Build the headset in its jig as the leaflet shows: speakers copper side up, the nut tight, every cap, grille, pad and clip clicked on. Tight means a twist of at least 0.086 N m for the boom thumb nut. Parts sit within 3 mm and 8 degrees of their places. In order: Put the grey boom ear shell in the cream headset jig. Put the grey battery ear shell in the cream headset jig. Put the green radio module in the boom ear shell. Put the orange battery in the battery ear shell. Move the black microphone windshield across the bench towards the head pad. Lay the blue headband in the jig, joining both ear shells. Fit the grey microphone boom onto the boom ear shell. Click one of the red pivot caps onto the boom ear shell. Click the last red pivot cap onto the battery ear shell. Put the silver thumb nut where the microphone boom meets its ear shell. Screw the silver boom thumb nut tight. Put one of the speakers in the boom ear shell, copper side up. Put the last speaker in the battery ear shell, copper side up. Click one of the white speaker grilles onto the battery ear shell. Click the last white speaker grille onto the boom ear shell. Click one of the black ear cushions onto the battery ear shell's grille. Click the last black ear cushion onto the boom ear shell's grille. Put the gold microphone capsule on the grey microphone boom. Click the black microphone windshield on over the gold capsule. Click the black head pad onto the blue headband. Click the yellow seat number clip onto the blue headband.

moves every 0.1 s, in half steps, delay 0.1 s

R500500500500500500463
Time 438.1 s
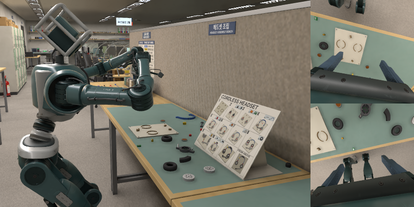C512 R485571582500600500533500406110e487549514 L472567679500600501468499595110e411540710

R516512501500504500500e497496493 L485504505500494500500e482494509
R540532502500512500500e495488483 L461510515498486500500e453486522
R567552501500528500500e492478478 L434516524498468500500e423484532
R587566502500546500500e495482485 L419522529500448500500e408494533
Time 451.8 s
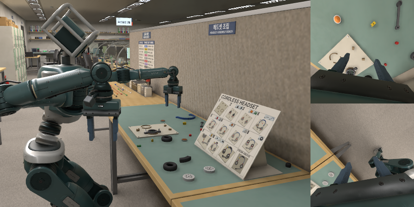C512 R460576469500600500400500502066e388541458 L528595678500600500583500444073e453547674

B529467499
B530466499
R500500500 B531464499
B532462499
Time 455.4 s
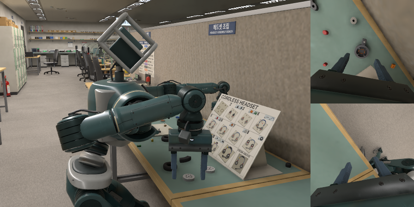C512 R523589431499600500400499503066e451554420 L593613640500600500583500444073e518562636

L500522500
L500514500
L500508500
hold
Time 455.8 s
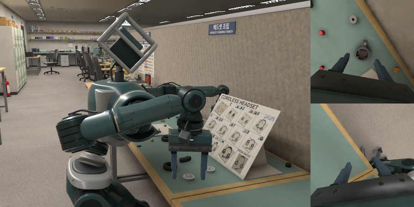C512 R523589431500600500400500503066e451554420 L592618640500600500583500444073e518565637

hold
hold
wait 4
L500516500
L500532502
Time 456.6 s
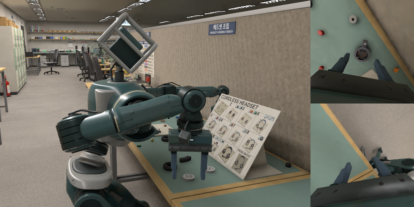C512 R523589431500600500400500503066e451554420 L593618640500600500583500444073e518565637

L500536502
L500530500
L500522500
L500516500500502500500
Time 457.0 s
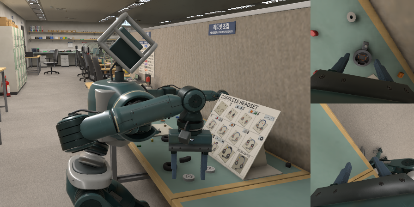C512 R523589431500600500400500503066e451554420 L592625640500600500583500444073e518568636

L500508500
hold
hold
L500500500500500500474
hold
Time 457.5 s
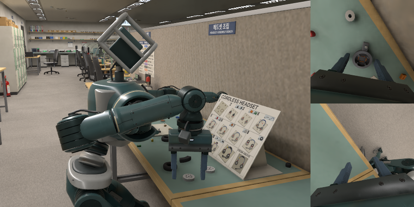C512 R523589431500600500400500503066e451554420 L592627640500600500582500443073e518569636

hold
hold
hold
hold
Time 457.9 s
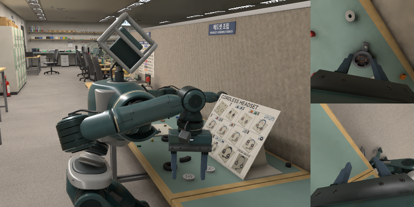C512 R523589431500600500400499503066e451554420 L592627640500600500582500443055e518569636

hold
L500500500500500500490
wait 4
L500480500
L500460500
L500446500
L500446500
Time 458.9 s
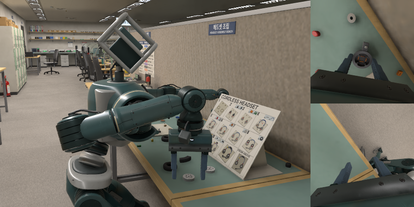C512 R523589431500600500400500503066e451554420 L592622640500600500582500443055e517567636

L500450500
L500458500
L500476500
hold
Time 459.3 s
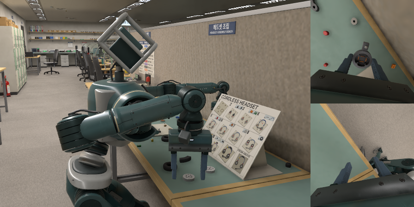C512 R523589431500600500400499503066e451554420 L592612640500600500582500443055e518562637

L500500500
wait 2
R500490500e500490500 L500490500e500490502
R500474500e500474500 L500474500e500474502
R500458500e500462500 L500458500e500460500
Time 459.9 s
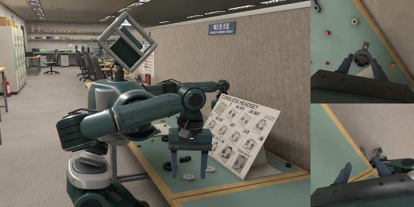C512 R523587431499600500400499503066e451553420 L592610640500600500582500443055e518561637

R500454500e502462498 L500454500e500460500
R500456500e502460498 L500456500e500460500
R500460500e500456500 L500462500e500458500
R500472500e496462501 L500472500e500464502
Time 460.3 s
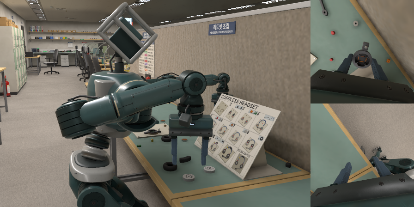C512 R523578431500600500400499503066e452545420 L592600640500600500582500443055e518552637

hold
hold
hold
hold
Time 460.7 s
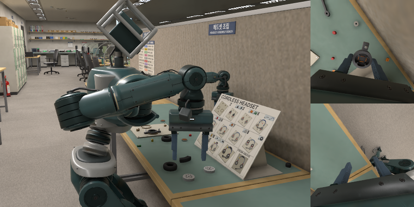C512 R523575431500600500400500503066e451540420 L592598640500600500582500443055e518548637

hold
L471502511500502500500
L441506521500506500500
L412510532498510500500
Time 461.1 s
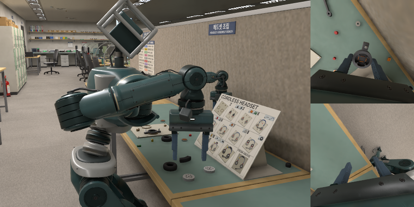C512 R523575431499600500400499503066e451540420 L589598641500600501582500442055e515548640

L397512537498516500500
L389514540500520500500
L385516539500520502500
L384514541500520502500
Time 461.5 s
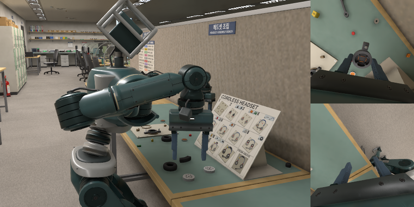C512 R523575431499600500400499503066e451540420 L567601649501600501574500433055e496552661

L382514543500520502500
L384514541500520502500
L384516541500520502500
L384516541500520502500
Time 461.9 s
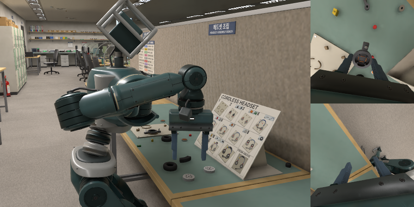C512 R523575431499600500400499503066e451540420 L542604658501600501563500423055e472553673

L384514541500520502500
L384514541500520502500
L387514539500520500500
L384514541500520500500
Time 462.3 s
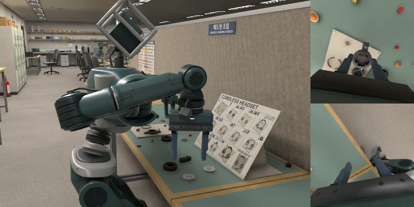C512 R523575431499600500400499503066e451540420 L517607666500600500551500414055e446551676

L386516541500520502500
L386524541500520502500
L395530537500518500500
L426536527500514500500e438486472
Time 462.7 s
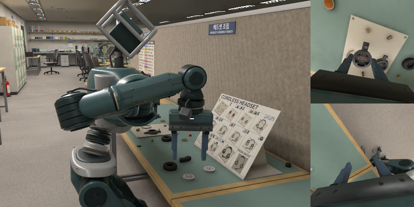C512 R523575431500600500400499503066e451540420 L493611675500600500538500407055e421545671

L463542513
L489538506500504502500
L496528501
L500514500
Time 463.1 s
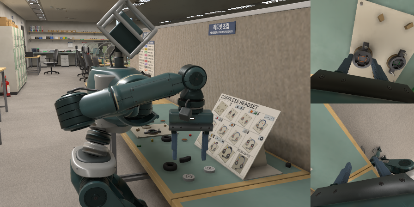C512 R523575431500600500400500503066e451540420 L485619677500600499532500405055e414543667

L500506500
hold
hold
L500500500
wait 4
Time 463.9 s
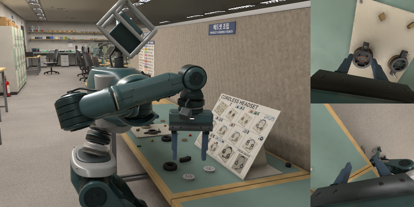C512 R523575431500600500400499503066e451540420 L485621677500600500532500405055e414544667

L501510496
L501518494
L501516496
L500510498
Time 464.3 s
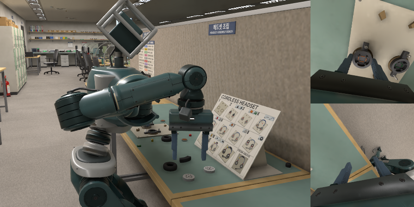C512 R523575431500600500400499503066e451540420 L485623676500600500532500405055e415544668

L500510500
L500512500
hold
hold
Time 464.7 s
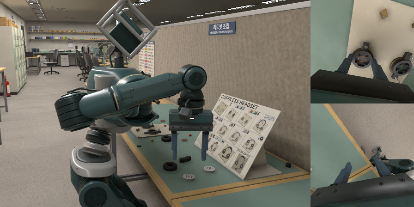C512 R523575431500600500400500503066e451540420 L485625676500600500532500405055e416544668

hold
hold
L500502500500502500511
hold
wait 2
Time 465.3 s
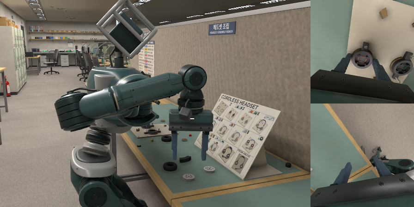C512 R523575431500600500400499503066e451540420 L485625676500600500531500405066e416544668

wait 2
L500476500
L500452498500500498465
L499444494501510496500
L499450485501522496500
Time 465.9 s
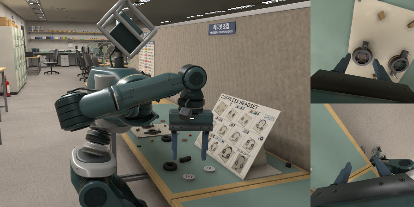C512 R523575431500600500400499503066e451540420 L485620676500600500531500405065e414543667

L500462467502542490500
L501476451503560486500e467498480
L501486441499568484500e467500480
L502492437497568483500e471498480
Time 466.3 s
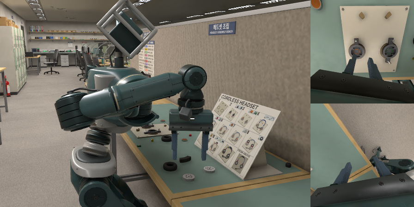C512 R523575431500600500400500503066e451541420 L485612670507600500502500400031e408542663

L500496435495570483500e477494481
L498500435494570487500e480498486
L498498435490570486500e488498490
L497498432488570488500e493500497
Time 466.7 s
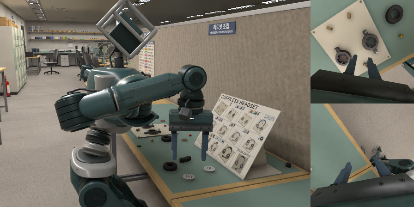C512 R523575431500600500400500503066e451541420 L485611656517598491452500412031e403541660

L497498432488568488500e502506500
L497500432488570490500e511506508
L492500433485570493500e515510515
L492498433483570493500e529510520
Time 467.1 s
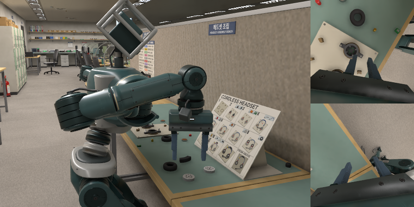C512 R523575431500600500400500503066e451541420 L485611641516595474415500447031e403542660

L492500433483570495500
L490500433484570499500
L488496435484570501500
L488498437483568503500
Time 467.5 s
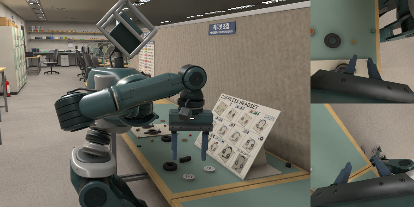C512 R523575431500600500400500503066e451540420 L483610627501590457400500497031e411544665

L487498439483568505500
L487498439485570505500
L487498442486568508500
L485500442486568510500e625526520
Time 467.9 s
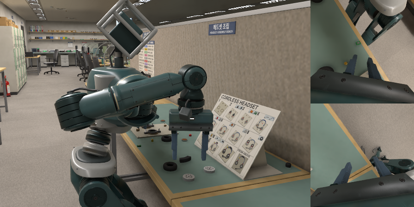C512 R523575431499600500400499503066e451540420 L480610614474584453412500547031e429549673

L486504444488568512500e639530506
L488508447489570514500
L489520453491568515500
L491530464493564513500
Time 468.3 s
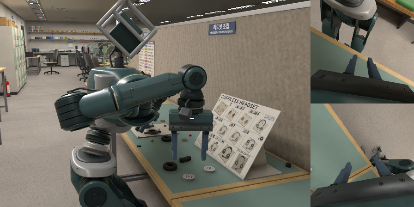C512 R523575431499600500400499503066e451540420 L477611602445577467447500585031e458556675

L494536480496548509500
L497538493499530506500
L498532500
L500524502
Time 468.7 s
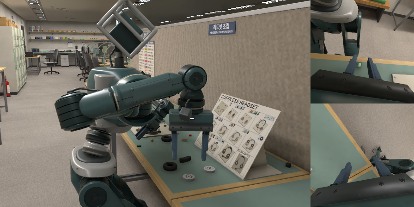C512 R523575431500600500400500503066e451540420 L476618597431571487482500598031e479565668

L500514500500500500500
L502508500
hold
L500500500
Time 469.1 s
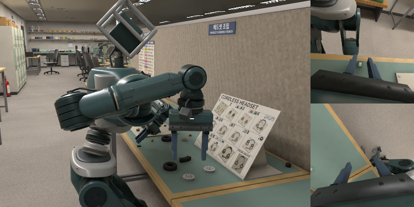C512 R523575431500600500400500503066e451540420 L476622597430571489483499599031e480567668

hold
hold
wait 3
L504510501500502500500
L508518500
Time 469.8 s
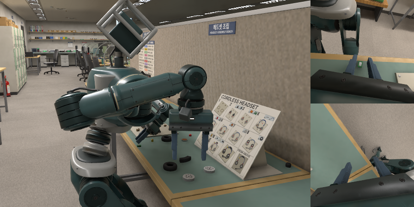C512 R523575431500600500400500503066e451540420 L476622597430571489483500599031e480567668

L506520499500502500500
L502518500
L500510500
hold
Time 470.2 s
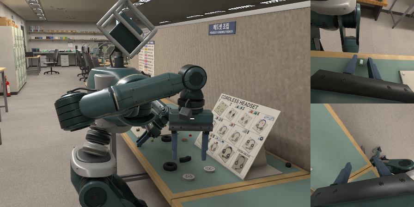C512 R523575431500600500400500503066e451540420 L477626597430571490485499599031e481569667

hold
L500500500500500500477
hold
hold
hold
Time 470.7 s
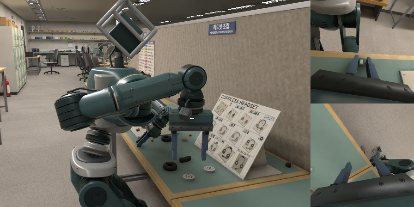C512 R523575431500600500400500503066e451540420 L477626597430571490485500599018e481569666

hold
hold
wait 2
L500480500e504486503
L500460500500498500500e501476506
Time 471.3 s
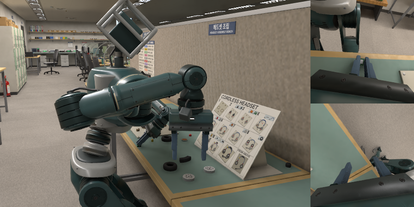C512 R523575431500600500400500503066e451540420 L477625597430571490485500599013e481569666

L500448500500490500500e487470514
L503444507500478502500
L510448524500458502500
L518456546500440500500
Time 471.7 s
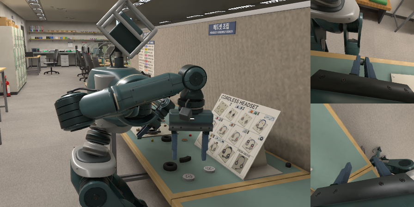C512 R523575431499600500400499503066e451540420 L478614598432571481473500596013e478563669

L521472561500432500500
L526486568500430500500
L527496570500430502500
L529500573500430500500
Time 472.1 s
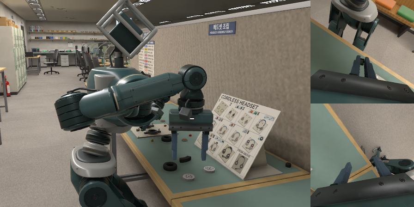C512 R523575431500600500400499503066e451540420 L483609611450571450429500571013e450555676

L530500577500430500500
L530500577500430500500
L532502577500430500500
L532504577500430500500
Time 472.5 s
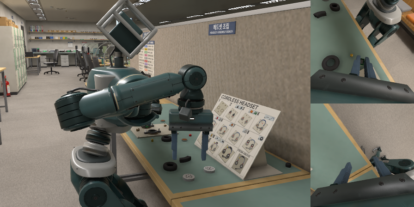C512 R523575431500600500400500503066e451540420 L489609627482570431403500525013e429549673

L530510579500432500500
L529516575502434500500
L520528553502450500500e473500491
L511536529500470500500
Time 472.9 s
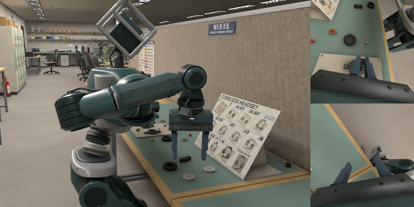C512 R523575431500600500400500503066e451540420 L495611644517571431403499476013e418545669

L506530511
L502524502
L500514498
L500508498
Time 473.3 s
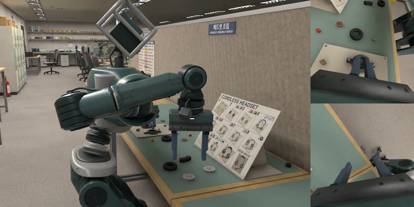C512 R523575431500600500400500503066e451540420 L496617646522570433405500468013e418546669

L500504500
hold
hold
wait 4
L496508497507498495500
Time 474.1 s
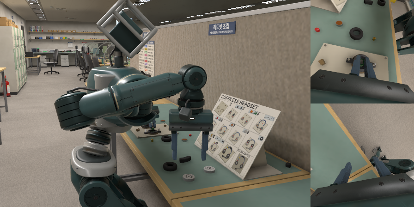C512 R523575431500600500400500503066e451540420 L496618646522571433405500468013e418546669

L495516495514498492500
L497516495516500491500
L498512498514502490500
R500500500 L500508500
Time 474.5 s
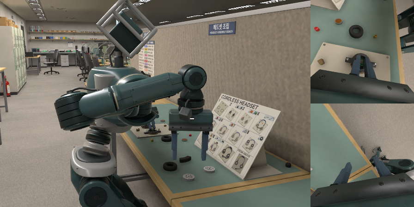C512 R523575431500600500400500503066e451540420 L495621645526575439406506468013e416545668

L502506500502500498500
L502506502
hold
L498502500
